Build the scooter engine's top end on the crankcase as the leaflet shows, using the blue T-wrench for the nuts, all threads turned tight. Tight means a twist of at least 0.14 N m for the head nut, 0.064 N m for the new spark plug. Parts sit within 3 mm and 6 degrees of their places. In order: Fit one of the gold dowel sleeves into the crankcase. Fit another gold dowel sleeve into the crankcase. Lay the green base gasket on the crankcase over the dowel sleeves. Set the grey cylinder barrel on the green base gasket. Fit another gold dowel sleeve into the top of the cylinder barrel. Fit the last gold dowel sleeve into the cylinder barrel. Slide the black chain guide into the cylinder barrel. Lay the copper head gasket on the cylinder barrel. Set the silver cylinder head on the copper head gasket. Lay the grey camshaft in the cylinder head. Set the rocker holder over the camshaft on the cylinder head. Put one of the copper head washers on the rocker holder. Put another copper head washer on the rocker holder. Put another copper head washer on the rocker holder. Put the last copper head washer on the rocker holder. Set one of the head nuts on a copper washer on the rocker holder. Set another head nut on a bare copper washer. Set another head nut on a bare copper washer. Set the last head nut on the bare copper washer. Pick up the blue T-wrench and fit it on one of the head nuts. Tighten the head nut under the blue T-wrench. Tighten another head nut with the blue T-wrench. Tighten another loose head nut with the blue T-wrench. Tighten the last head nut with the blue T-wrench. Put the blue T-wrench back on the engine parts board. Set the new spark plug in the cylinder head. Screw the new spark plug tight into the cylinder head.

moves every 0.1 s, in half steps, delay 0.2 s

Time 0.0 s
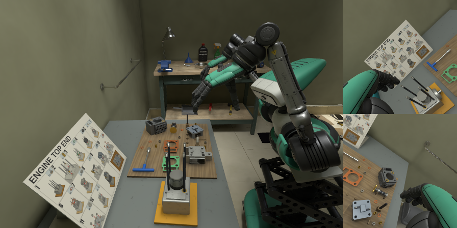C526 R553580508500600501402500519096t515488623i521606624m504606625r487607622l472604602e615576565 L532560387499600500598501481096t515512623i521394624m504394625r487393622l472396602e592584360

hold
R502494500 L502494500
R504484499e494494499 L504484499e502488500
R506472499500500502500e494484499 L508472499500500502500e506476497
R508460499e500470498 L510460500e509464496
R506454499e501464496 L508454499e506458501
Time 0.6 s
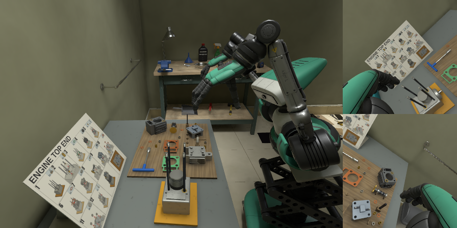C526 R553576508500600501402500519096t515488623i521606624m504606625r487607622l472604602e615574565 L532556387499600500598501481096t515512623i521394624m504394625r487393622l472396602e592581360

R502448500e503458493 L504446499e501450508
R500450500500500500500e505456493 L500448500500500500500e500452508
R500452500e507456495 L498452500e501454506
R500452500e509454494 L500454500e503454504
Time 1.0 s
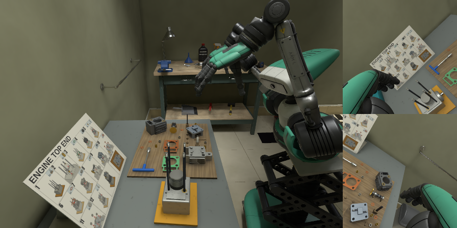C526 R555565508499600501402499519096t515488623i521606624m504606625r487607622l472604602e615565563 L534545387498600501598502481096t515512623i521394624m504394625r487393622l472396602e593570361

R500456500e509456496 L502456500e505456503
R500458500e509458496 L500456500e505458503
R500458500e509456496 L498458500e503458504
R500456502e511454496 L498458500e505458503
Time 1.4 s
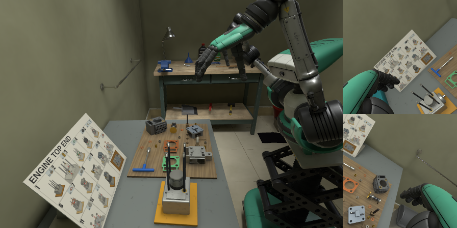C526 R555556507499600501402499519096t515488623i521606624m504606625r487607622l472604602e617558562 L534536387498600501598502481096t515512623i521394624m504394625r487393622l472396602e594563362

R500458502e511456496 L500458500e505458503
R498458500e509458494 L500458500e505458505
R498462500e507460495 L500462500e505460503
R498464500e507462497 L498462500e503462504
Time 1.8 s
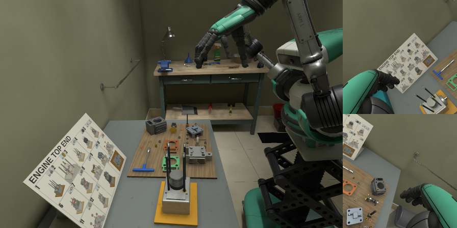C526 R555546508499600501402499519096t515488623i521606624m504606625r487607622l472604602e619546561 L533526387498600501598502481096t515512623i521394624m504394625r487393622l472396602e595551364

R498460500e507458495 L498458500e501458506
R500456500e509454492 L498456502e502456510
R500460500e507460495 L498460500e503460507
R498464500e505464495 L498464500e503462506
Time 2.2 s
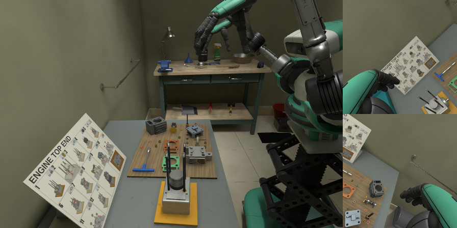C526 R554537508499600501402499519096t515488623i521606624m504606625r487607622l472604602e621537560 L533517387498600501598502481096t515512623i521394624m504394625r487393622l472396602e595541365

R496464501e505464495 L498464500e503462506
R496466501500500498500e503466495 L496466501e501464506
R498472500e504466497 L496472501e502468502
R498480500e504474501 L498480502498500498500e504476497
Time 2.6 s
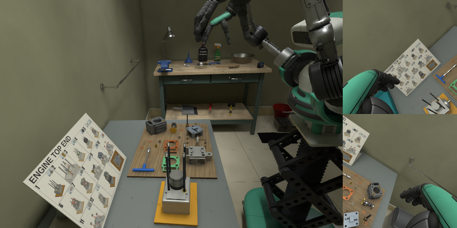C526 R554529508500600501402500519096t515488623i521606624m504606625r487607622l472604602e622529559 L532509387499600501598502481096t515512623i521394624m504394625r487393622l472396602e596533366

Re500490502 L498492500
L498498500500500500500
R498502502
hold
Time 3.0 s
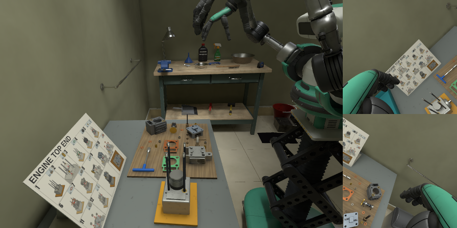C526 R553527508500600501402500518096t515488623i521606624m504606625r487607622l472604602e622526559 L532507387499600500598501481096t515512623i521394624m504394625r487393622l472396602e596530366

hold
hold
R502498498498500500500
R499500492494500501500
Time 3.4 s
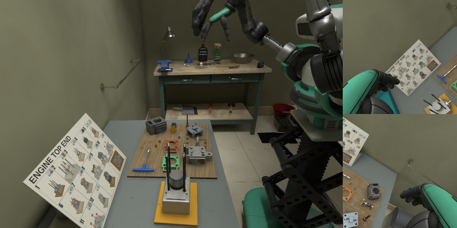C526 R553527508500600501402500519096t515488623i521606624m504606625r487607622l472604602e622526559 L532507387499600500598501481096t515512623i521394624m504394625r487393622l472396602e596530366

R495504487488498500500
R492508477480498500500
R492508469471498499500e500512508
R492510459463496499500e502514512
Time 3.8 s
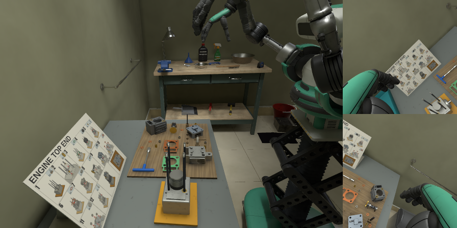C526 R552528505500600492402502518096t515488623i521606624m504606625r487607622l472604602e621528559 L532507387499600500598501481096t515512623i521394624m504394625r487393622l472396602e596530366

R494506448453498497500e501520514
R498502437444498494500e499524515
R503494430433500490500e499526516
R510482423423500482500e499530516 L500500500
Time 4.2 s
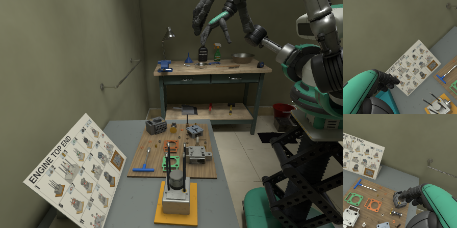C526 R551530492503591459401510514096t515488623i521606624m504606625r487607622l472604602e621531562 L532507387499600500598501481096t515512623i521394624m504394625r487393622l472396602e596530366

R518466421416502473500e501532518
R523450426408504465500e501534518
R523434439400506456500e504536520
R519418460396508444500e506540521
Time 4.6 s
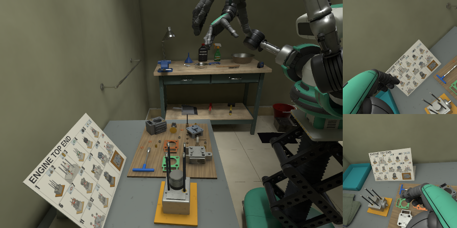C526 R555522474516550415406534502096t515488623i521606624m504606625r487607622l472604602e621538565 L532507387499600500598501481096t515512623i521394624m504394625r487393622l472396602e596530366

R509408484392508433500e506544521
R494402511388508424500e508542521
R477406541386506414500e510544520
R458422569384502406500e512546520
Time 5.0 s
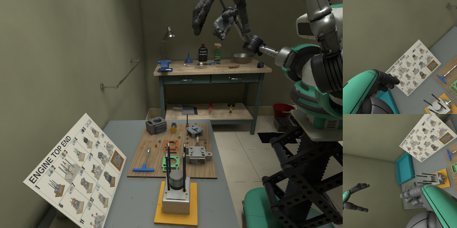C526 R556500469512467407430564468096t515488623i521606624m504606625r487607622l472604602e623546569 L532507387499600500598501481096t515512623i521394624m504394625r487393622l472396602e596530366

R439446595383500400500e514546520
R424476612382498394500e518542519
R413514622380496393500
R413552620379496391500
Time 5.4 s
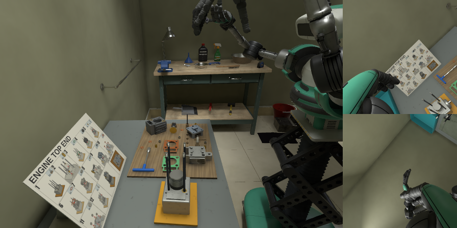C526 R542486489461416463476548416096t515488623i521606624m504606625r487607622l472604602e626555574 L532507387499600500598501481096t515512623i521394624m504394625r487393622l472396602e596530366

R422592606381494390500
R438618583384492392500
R459634555386492395500
R483642530393496400500
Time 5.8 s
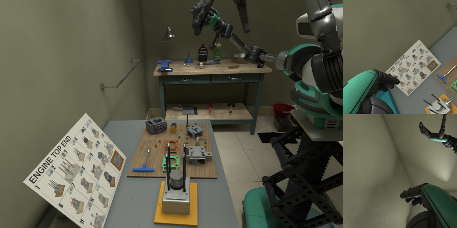C526 R523505514407468518490475404096t515488623i521606624m504606625r487607622l472604602e630562577 L532507387499600500598501481096t515512623i521394624m504394625r487393622l472396602e596530366

R506644509402500403500
R526644495411504405500
R543638490421510407500
R557628497434516411500
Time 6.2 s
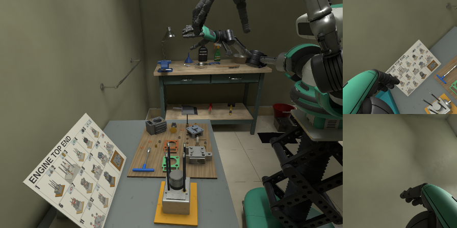C526 R522536518411543514459435436096t515488623i521606624m504606625r487607622l472604602e631567578 L532507387499600500598501481096t515512623i521394624m504394625r487393622l472396602e596530366

R562610515450520420500
R560592535469524431500
R553572555483528442500e520506510
R547556566495526454500e518508507
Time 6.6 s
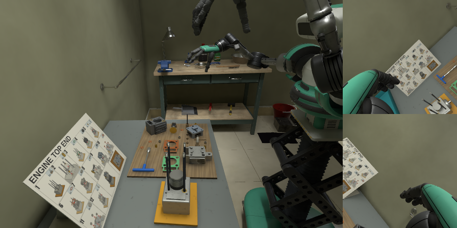C526 R538566520459591492413458475096t515488623i521606624m504606625r487607622l472604602e637570580 L532507387499600500598501481096t515512623i521394624m504394625r487393622l472396602e596530366

R540544572503524461500e518504507
R536532571506522468500e518500507
R534524563507518474500e516500507
R530518553506514478500e513502506
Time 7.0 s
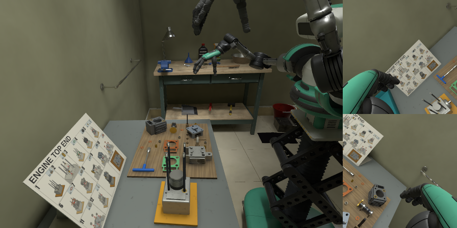C526 R548577534487599495401486493096t515488623i521606624m504606625r487607622l472604602e641571582 L532507387499600500598501481096t515512623i521394624m504394625r487393622l472396602e596530366

R522512541505510483500
R515506528504508489500
R509504515
R503500506502502498500
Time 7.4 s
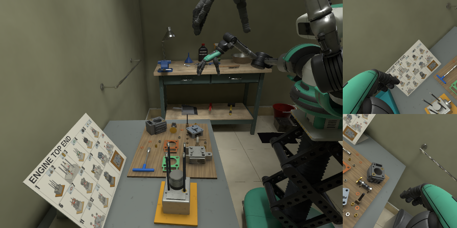C526 R554580544499600499400499501096t515488623i521606624m504606625r487607622l472604602e644571583 L532507387499600500598501481096t515512623i521394624m504394625r487393622l472396602e596530366

hold
hold
hold
Lm500502500
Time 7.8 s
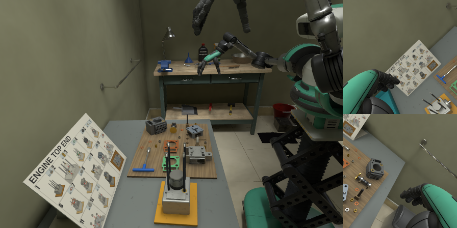C526 R554580544500600500400500502096t515488623i521606624m504606625r487607622l472604602e644571583 L532507387499600500598501481096t515512623i521394624m504394625r487393622l472396602e596530366

Li498500500m500519499r500511501l500502501
Li496500500m500544485r500542494l502524507
Li495500500m502554462r502563467l506554496
Lm502539457r503549448l507560468
Li498500500m502516471l504536455
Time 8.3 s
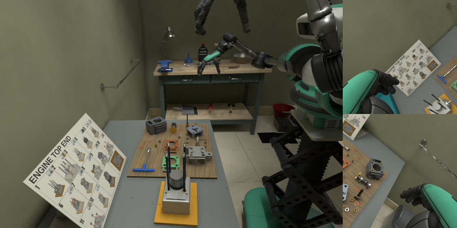C526 R554580544500600500400500502096t515488623i521606624m504606625r487607622l472604602e644571583 L532507387499600500598501481085t515512623i518395624m504430616r487425619l473413608e596530366

Ll501509466
Lm500501494l500499488
Li500501500m500500495r500499495l501499494
L499510506502498500500t500496501i500504501
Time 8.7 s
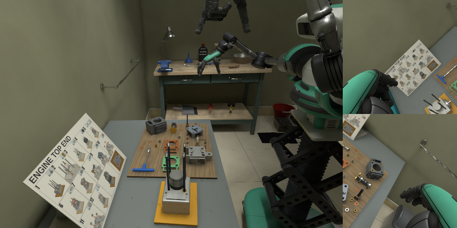C526 R554580544500600500400500502096t515488623i521606624m504606625r487607622l472604602e644571583 L532507387499600500598501481072t515512623i515395624m506457579r490461571l478462564e596530366

L497526515502494502500t500489503i500510503m500500497r500500496e505518481
L493548526504488501500t500497501i500502501m501500500r500500499e512528467
L491568538509484502500m500500501e513540461
L489582547511482502500t500499500i500501500m500500501e511546463
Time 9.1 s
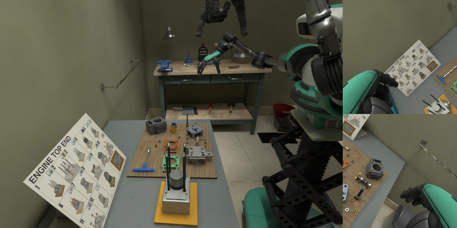C526 R554580544500600500400500502096t515488623i521606624m504606625r487607622l472604602e644571583 L531511389498600501599502485062t515506625i515401626m506457573r490460566l479461559e597534362

L487586549511482502500t500488502i500513502m500500498r500499498l500500499
R500500500 L485588552511480502500t500496500i500503500m500499500r500499500l500500501
L485588552511480504500i500499500m500500501r500500501l500500501
L487588551511480504500t500491501i500509501m500500499r500500499l500500499
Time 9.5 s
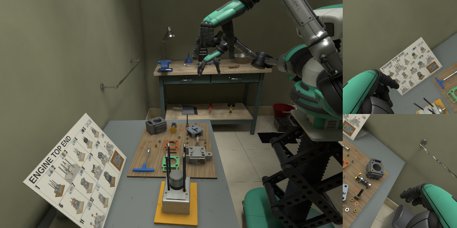C526 R554580544500600500400500502096t515488623i521606624m504606625r487607622l472604602e644571583 L528528400496600508600504498053t515500626i515408627m506457573r490460565l479461559e599544356

L489588551511480502500t500501499i500500499m500500501r500500501l500500499
L487588551511480502500t500500499i500498498m500500501r500500501l500500501
L487590551509480504500t500502498i500496498m500500501l500500501
L487590551509480504500t500498499i500503499e496520501
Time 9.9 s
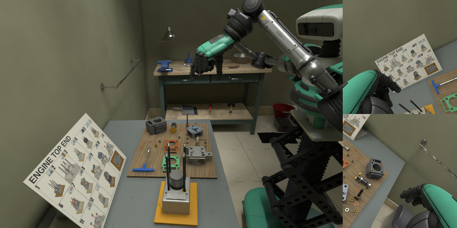C526 R554580544500600500400500502096t515488623i521606624m504606625r487607622l472604602e644571583 L525548411491599515599506514050t515498625i515409627m506456574r490460566l479461559e599552354

L487588551511480504500t500495500i500505500e493518505
L487586551511480504500t500494500i500506500e484526513
L487590551509480502500t500494500i500506500e479530518
L487590551509480502500t500495500i500506500
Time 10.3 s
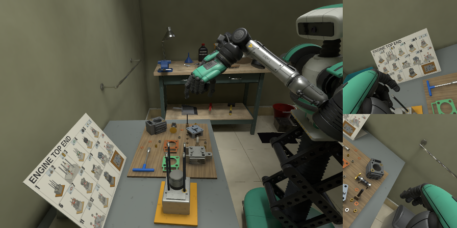C526 R554580544500600500400500502096t515488623i521606624m504606625r487607622l472604602e644571583 L522567423486597520595508529047t515496624i515411625m506456575r490460566l479461560e597557355

L488586553511480504500t500495500i500505500
L487588551511480504500t500495500i500505500
L487590551509480504500t500496500i500505500
L487588551509480504500t500497500i500505500
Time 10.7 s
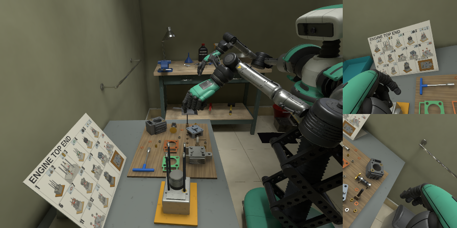C526 R554580544500600500400500502096t515488623i521606624m504606625r487607622l472604602e644571583 L519586434481595525590507544037t515489624i515418625m506456575r490460566l479461560e591564361

L489588551509480504500t500496500i500504500e476534543
L487590551509480504500t500496500i500504500e478532545
L487590551511480504500t500496500i500504500
L489588551511480504500t500496500i500504500
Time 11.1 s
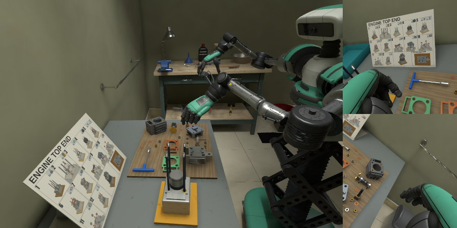C526 R554580544500600500400500502096t515488623i521606624m504606625r487607622l472604602e644571583 L515606446474592528582506557029t515484624i515424625m506456575r490460566l479461560e586572371

L489588551509480504500t500496500i500504500
L487586551509480504500t500496500i500504500
L487584551509482504500t500496500i500504500e492538565
L492570542507484505500t500496500i500504500e494530556
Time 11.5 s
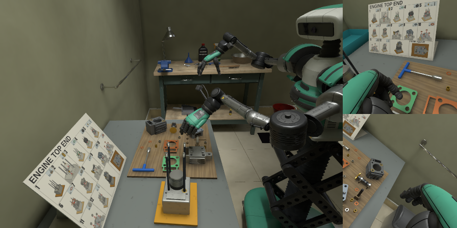C526 R554580544500600500400500502096t515488623i521606624m504606625r487607622l472604602e644571583 L512625457468589531572503569022t515480624i516429625m506456574r490460566l479461560e582582384

L493550530507488503500t500496500i500504500
L497530517504492501500t499496500i499503500
Lt500495499i500505499r500500499
Lt501487497i502513496m500500497r500500497l500500497
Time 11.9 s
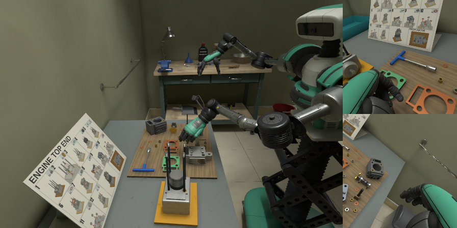C526 R554581544500600500400500502096t515488623i521606624m504606625r487607622l472604602e644571583 L510639466462587532564500576015t515475624i516434625m506456574r490460566l479461560e582587394

Lt500499500i500499500m499500500r499500500l501500500
L500500500t500498500i500501500m499500500r499500500l501500500
Lt499505502i498493502m500500501r500500501l500500501 B502498501
Li499496501 B508494505
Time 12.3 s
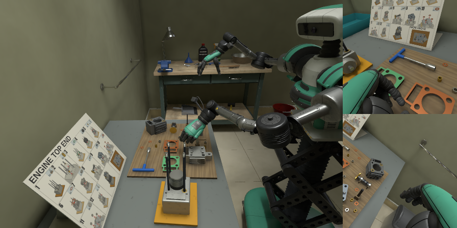C526 R554580544500600500400500502096t515488623i521606624m504606625r487607622l472604602e644571583 L510639466462587532564500577005t516468623i516440624m506456573r490460565l479461559e582588394

B515489509
Lt500501500 B522484513
B528480517
B533476520
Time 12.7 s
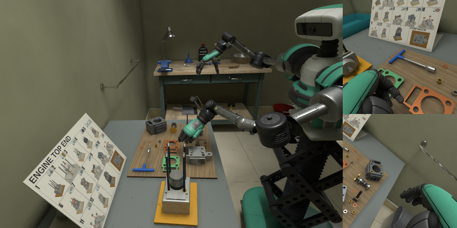C526 R550580546500600500400500500096t515488623i521606624m504606625r487607622l472604602e636571588 L507639467461587531562500578011t515471625i515436625m506456574r490460566l479461559e578588397

B536474522
B537474523
B536474522
B534475520
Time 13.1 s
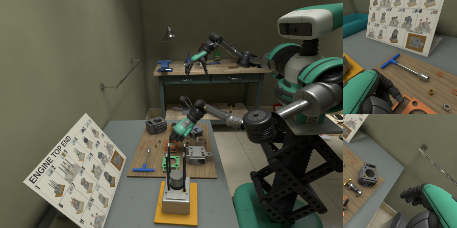C526 R532580552500600500400500494096t515488623i521606624m504606625r487607622l472604602e614571599 L494639470459587528557500582011t515472624i515435625m506456574r490460566l479461559e569588405

B530478518
B524483515
B517487511
B510493506
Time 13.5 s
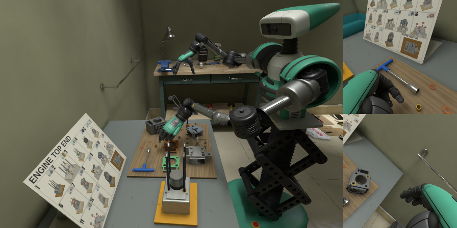C526 R514581556500600500401500488096t515488623i521606624m504606625r487607622l472604602e596571607 L481640472458587526553500585011t515472624i515435625m506456574r490460566l479461559e562588411

hold
hold
hold
hold
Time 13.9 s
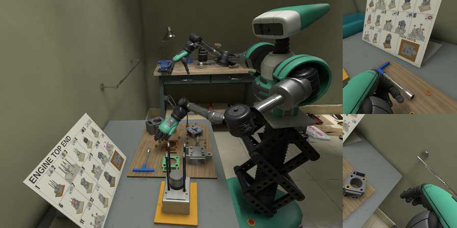C526 R510581557500600500401500487096t515488623i521606624m504606625r487607622l472604602e592571609 L478640472458587525551500586011t515472624i515435625m506456574r490460566l479461559e560588412

hold
hold
hold
hold
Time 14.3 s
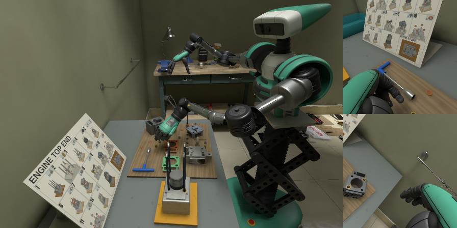C526 R510581557500600500401500487096t515488623i521606624m504606625r487607622l472604602e592571609 L478640472458587525551500586011t515472624i515435625m506456574r490460566l479461559e560588412

L504512497
L507526495
L509534492
L507530493
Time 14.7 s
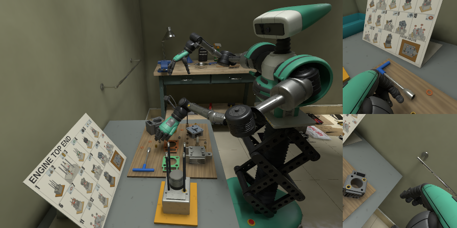C526 R510580557500600500401500487096t515488623i521606624m504606625r487607622l472604602e592571609 L479642472458587525551500586011t515472624i515435625m506456574r490460566l479461559e561589412

L505518495502500500500
hold
hold
hold
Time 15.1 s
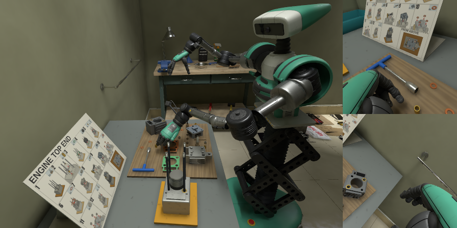C526 R510581557500600500401500487096t515488623i521606624m504606625r487607622l472604602e592571609 L480647471458587526551499586011t515472624i515435625m506456574r490460566l479461559e562591411

L487504509
L477508517
L473512519
L477516517498500502500
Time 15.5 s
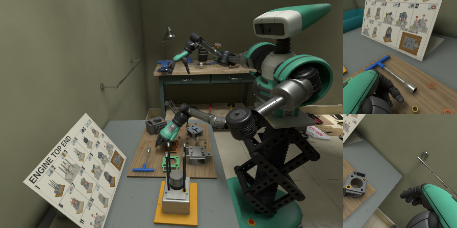C526 R510580556500600500401500487096t515488623i521606624m504606625r487607622l472604602e592571609 L477648472458587526551499586011t515472624i515435625m506456574r490460566l479461559e561591414

L486518511
L494518503
L500518498
L502516500
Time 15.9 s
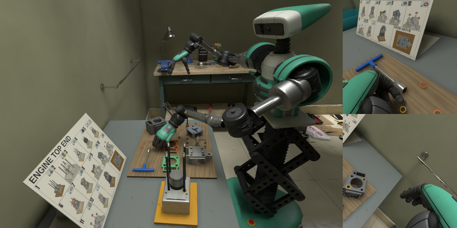C526 R510581557500600500401500487096t515488623i521606624m504606625r487607622l472604602e592571609 L474651475457587525551500586011t515472624i515435625m506456574r490460566l479461559e560593419

Le498496502
hold
hold
hold
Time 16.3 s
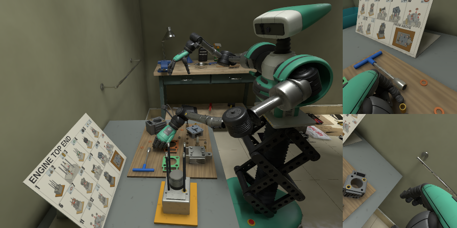C526 R510580557500600500401500487096t515488623i521606624m504606625r487607622l472604602e592571609 L474653475457587526551500586011t515471624i515435625m506456574r490460566l479461559e560592420

L500502500t500495500i500504500
hold
Lt500495500i501505500
Lt499495500i500505500
Lt499495500i500505500
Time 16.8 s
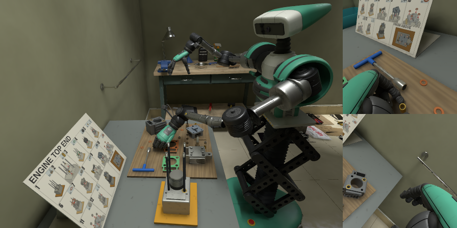C526 R510580557500600500401500487096t515488623i521606624m504606625r487607622l472604602e592571609 L474653475457587526551500586006t516468625i515438625m506456574r490460566l479461559e560593420

Lt499494500i500505500
Lt499496499i500503499
Lt500495498i501504498m500500498r500500498l500500498
Lt499492497i501507498m500500497r500500497
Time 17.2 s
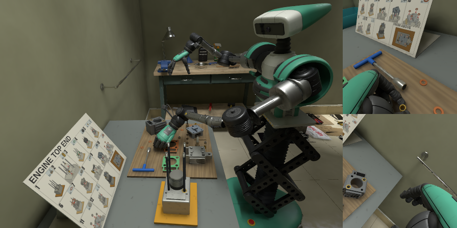C526 R510580557500600500401500487096t515488623i521606624m504606625r487607622l472604602e592571609 L474653475457586526551500586001t516466626i516442626m506456574r490460566l479461559e560592420

Lm500500497r500500497l501500497
Lm500500497r500499498l501499498
hold
hold
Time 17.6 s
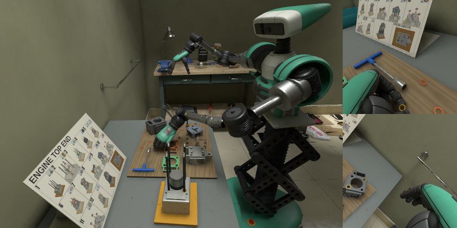C526 R510580557500600500401500487096t515488623i521606624m504606625r487607622l472604602e592571609 L474653475457587526551500586000t516465625i516443626m506456571r490460563l479461557e560593420

hold
L500498500m500500499r500500499l500500499
L500490500
L500478498
L500466498
